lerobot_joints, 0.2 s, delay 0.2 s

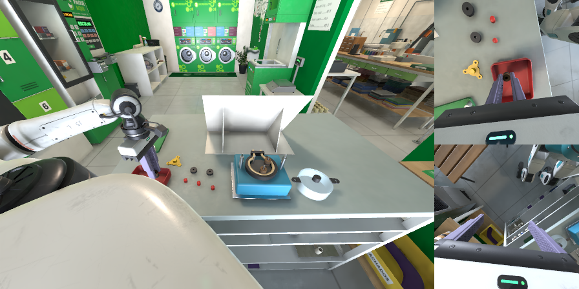R joints -27 125 50 99 -56 100 -145, 397 -333 1139, 0 0 -100, 0 100 0, 128. L joints 102 124 -95 135 -91 99 -41, 190 471 919, 0 0 -100, -79 -62 0, 21. Torso joints 344. Base. Head 48 39. Camera 127 64 1324, 52 58 -63, 74 -67 0
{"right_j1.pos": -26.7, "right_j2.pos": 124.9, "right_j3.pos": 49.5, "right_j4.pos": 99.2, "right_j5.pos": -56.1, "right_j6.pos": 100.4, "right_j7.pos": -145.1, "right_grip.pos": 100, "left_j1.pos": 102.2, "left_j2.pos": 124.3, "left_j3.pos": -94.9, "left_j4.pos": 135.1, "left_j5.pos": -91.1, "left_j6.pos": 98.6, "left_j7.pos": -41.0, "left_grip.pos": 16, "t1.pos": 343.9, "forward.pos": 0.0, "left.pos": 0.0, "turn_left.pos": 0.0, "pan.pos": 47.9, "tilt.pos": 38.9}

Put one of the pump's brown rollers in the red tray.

{"right_j1.pos": -26.7, "right_j2.pos": 124.9, "right_j3.pos": 49.5, "right_j4.pos": 99.2, "right_j5.pos": -56.1, "right_j6.pos": 100.4, "right_j7.pos": -145.1, "right_grip.pos": 100, "left_j1.pos": 99.1, "left_j2.pos": 125.0, "left_j3.pos": -99.5, "left_j4.pos": 133.8, "left_j5.pos": -95.1, "left_j6.pos": 92.2, "left_j7.pos": -42.8, "left_grip.pos": 8, "t1.pos": 343.8, "forward.pos": 0.0, "left.pos": -0.1, "turn_left.pos": 0.0, "pan.pos": 47.9, "tilt.pos": 38.9}
